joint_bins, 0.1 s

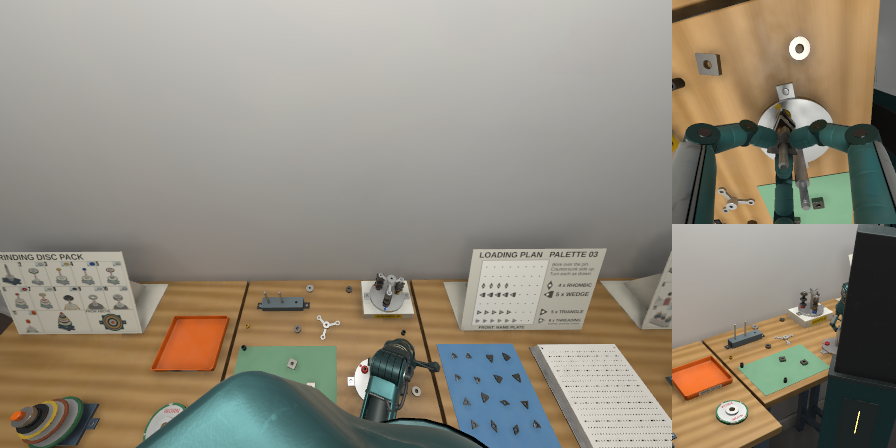R joints -29 -16 118 -15 -65 -157, 324 107 918, -1 0 -100, -99 -13 1, 15, tips 0 -16 136, 13 8 136, -14 8 136. Torso joints 833. Base. Head 50 46. Camera 82 61 1729, 45 53 -72, 76 -65 0

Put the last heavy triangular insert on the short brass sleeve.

129 128 127 130 130 124 0 128 128 128 128 128 128 128 128 128 128 128 128 128 128 128
